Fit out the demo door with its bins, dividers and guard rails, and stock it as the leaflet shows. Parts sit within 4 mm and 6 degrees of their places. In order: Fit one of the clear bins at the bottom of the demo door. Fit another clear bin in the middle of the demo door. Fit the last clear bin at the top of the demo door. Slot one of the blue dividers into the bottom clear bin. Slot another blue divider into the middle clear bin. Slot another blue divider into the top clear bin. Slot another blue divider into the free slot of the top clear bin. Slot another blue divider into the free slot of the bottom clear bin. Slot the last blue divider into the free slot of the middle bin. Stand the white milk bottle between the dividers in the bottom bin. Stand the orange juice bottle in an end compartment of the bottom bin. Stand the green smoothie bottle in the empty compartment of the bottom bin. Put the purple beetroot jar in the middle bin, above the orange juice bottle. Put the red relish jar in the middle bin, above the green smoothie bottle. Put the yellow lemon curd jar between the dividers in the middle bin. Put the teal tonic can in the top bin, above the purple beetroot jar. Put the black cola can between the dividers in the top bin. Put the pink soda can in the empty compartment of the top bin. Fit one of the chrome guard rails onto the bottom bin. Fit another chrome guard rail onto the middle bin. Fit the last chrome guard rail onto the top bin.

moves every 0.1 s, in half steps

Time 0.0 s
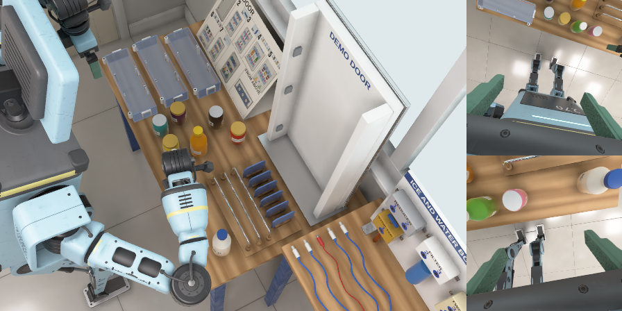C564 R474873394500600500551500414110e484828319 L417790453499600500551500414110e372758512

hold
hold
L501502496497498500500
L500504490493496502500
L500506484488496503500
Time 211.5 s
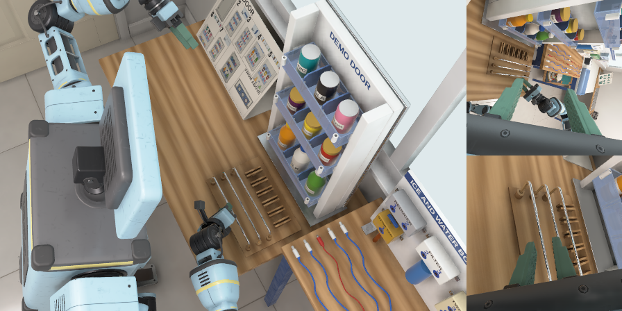C564 R508906395527567570568436535024e505858283 L482805476561561450529423443059e381810502

hold
hold
hold
R500500500498500499500
R502502501
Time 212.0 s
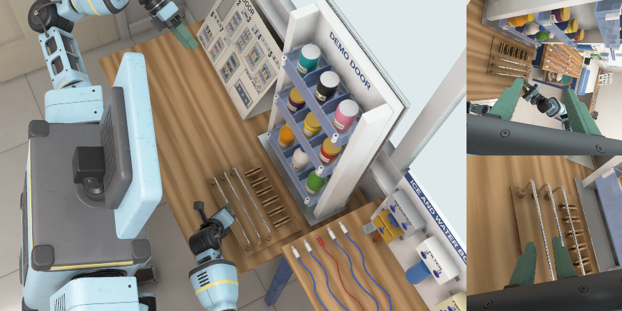C564 R508906395527567569568436535024e505859283 L482805475561561450529423443059e381810502

R504510511
R508518522
R510524526
R510528526
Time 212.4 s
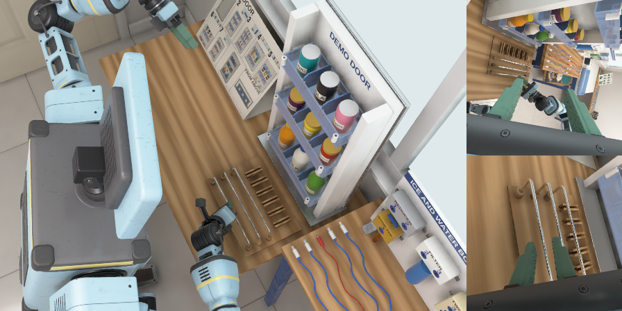C564 R509909398527567569568436535024e505861287 L482805475561561450529423443059e381810502

R509528527
R507524523
R504512514
hold
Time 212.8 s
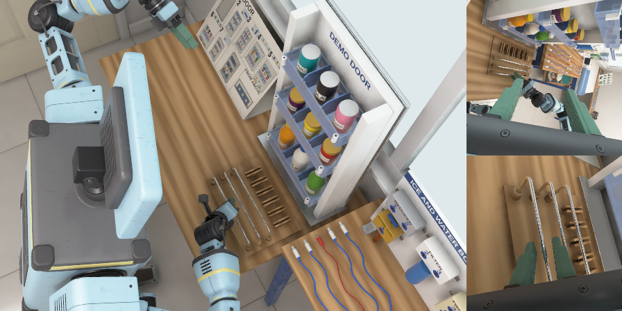C564 R511915404527567569568436535024e504863292 L482805476561561450529423443059e381810502

R500500500
R500500500499500502476
hold
R500500500500500500500
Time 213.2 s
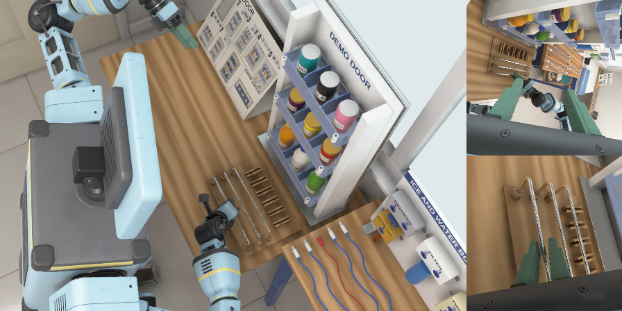C564 R511915404527567569568436536007e504863292 L482805475561561450529423443059e381810502

hold
hold
hold
R500480500
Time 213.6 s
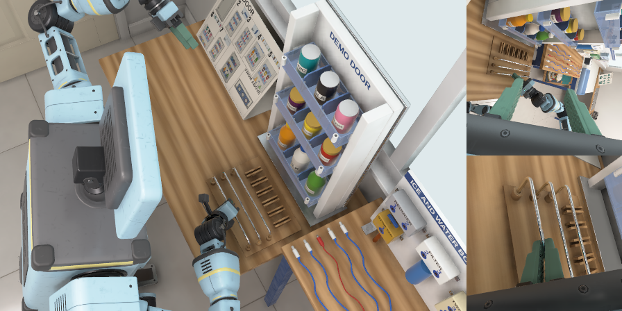C564 R511915404527567569568436535005e504863292 L482805475561561450529423443059e381810502

R500460500
R505440504
R508432509
R521424522e531448519
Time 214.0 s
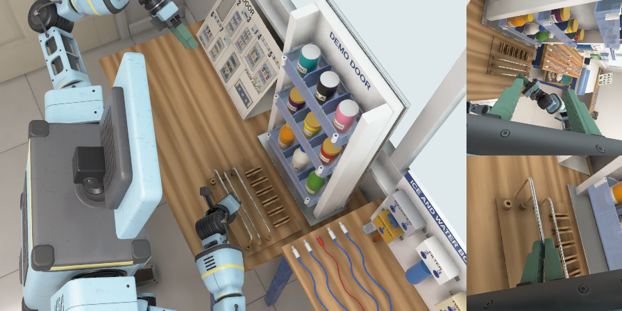C564 R512903405527567569568436535005e508857293 L482805475561561450529423443059e381810502

R537424534
R555432546
R568440556501500498500
R577454561
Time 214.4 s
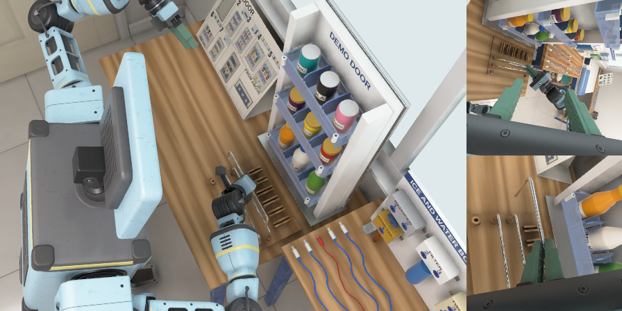C564 R523888415527567569568436535005e514845301 L482805475561561450529423443059e381810502

R584464561
R587474561501500498500
R588482560
R587490554e494472569
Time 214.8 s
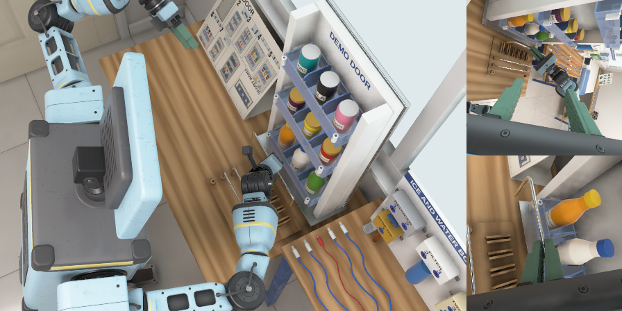C564 R542882428527566570568435535005e515837315 L482805475561561450529424443059e381810502

R582498545e489480568
R560506530
R536512519
R517512508
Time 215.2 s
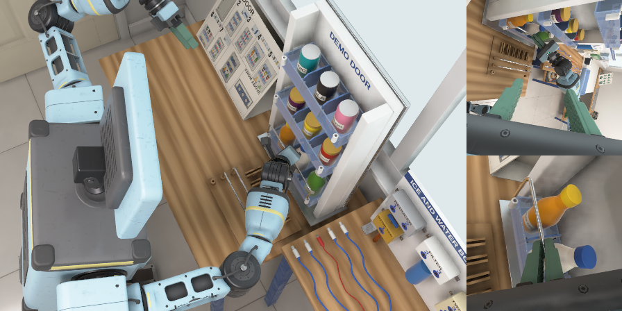C564 R557882436528566570568435534005e513835327 L482805476561561450529424443059e381810502

hold
hold
hold
R501504498501500496500
R501510498502500494500
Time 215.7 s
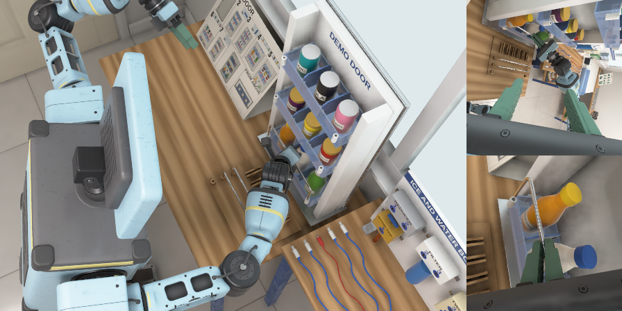C564 R557883436529565570567434534005e512835328 L482805476561561450529423443059e381810502

R501518498
R501520498
R500512500
hold
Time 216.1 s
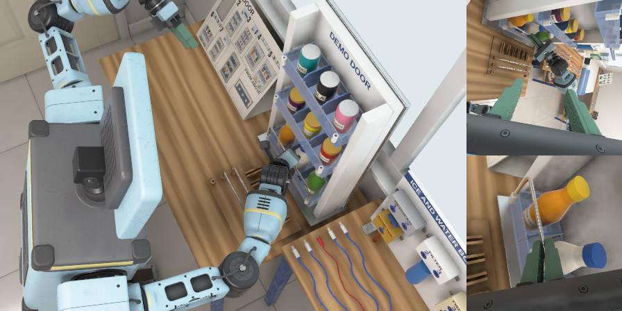C564 R557886436530564570566433534005e512838328 L482805475561561450529423443059e381810502

hold
R502514501
R503528500501500498500
R503522500
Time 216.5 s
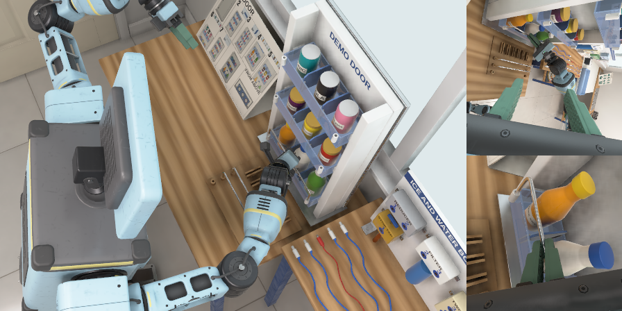C564 R557890436530564571566432533005e511840328 L482805476561561450529423443059e381810502

R503508500501500498512
hold
R500502500
hold
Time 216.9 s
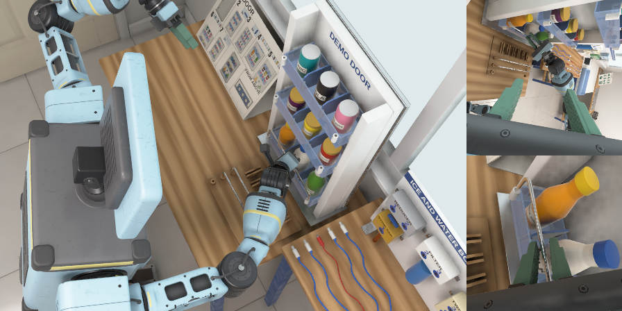C564 R558891436530563571565432533017e511840328 L482805475561561450529423443059e381810502

hold
hold
R494486482
R486472466
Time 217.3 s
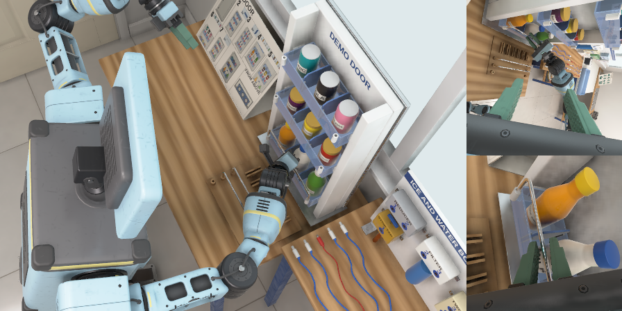C564 R557890434530563571565432533017e512840326 L482806476561561450529423443059e381810502

R476468453502500501500
R465474447505500504500
R453488440505500504500
R438504436503498502507
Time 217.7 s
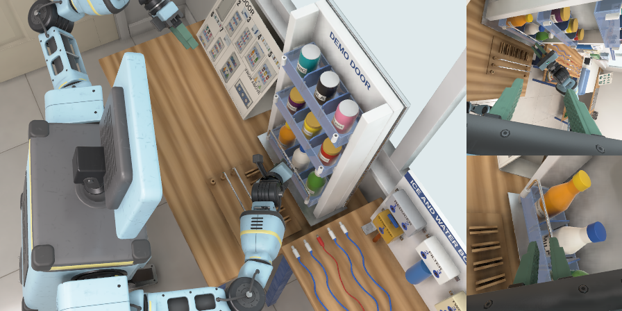C564 R549884423530562573566432531017e515839310 L482805475561561450529423443059e381810502

R430522437503498500500
R428534440501500496500e486542430
R425546446499500494500
R429552451499500494500
